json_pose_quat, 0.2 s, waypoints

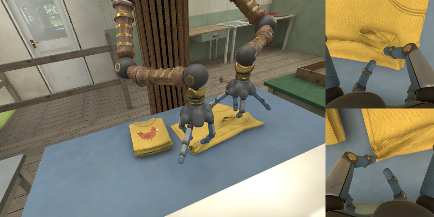R 633 -170 84, 0 0 -100, 79 61 0, 34, tips 0 -27 179, 146 0 158, 0 27 179, -146 0 157. L 549 113 78, 0 -1 -100, -88 47 0, 34, tips 0 27 179, 146 0 157, 0 -27 179, -145 0 158. Base. Camera 1093 -437 586, -81 24 -54, 35 93 -11
{"right": {"position": [0.633, -0.170, 0.084], "rotation": [0.001, 0.440, 0.898, 0.001], "gripper": 0.034, "thumb": [0.000, -0.027, 0.179], "index": [0.146, 0.000, 0.158], "middle": [0.000, 0.027, 0.179], "ring": [-0.146, 0.000, 0.157]}, "left": {"position": [0.549, 0.113, 0.078], "rotation": [0.003, 0.515, -0.857, 0.003], "gripper": 0.034, "thumb": [0.000, 0.027, 0.179], "index": [0.146, 0.000, 0.157], "middle": [0.000, -0.027, 0.179], "ring": [-0.145, 0.000, 0.158]}, "base": [0.000, 0.000, 0.000]}

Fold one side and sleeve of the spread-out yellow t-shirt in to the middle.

{"right": {"position": [0.627, -0.174, 0.086], "rotation": [0.001, 0.535, 0.845, 0.002], "index": [0.146, 0.000, 0.157]}, "left": {"position": [0.542, 0.118, 0.080], "rotation": [0.002, 0.625, -0.781, 0.001], "ring": [-0.146, 0.000, 0.158]}}
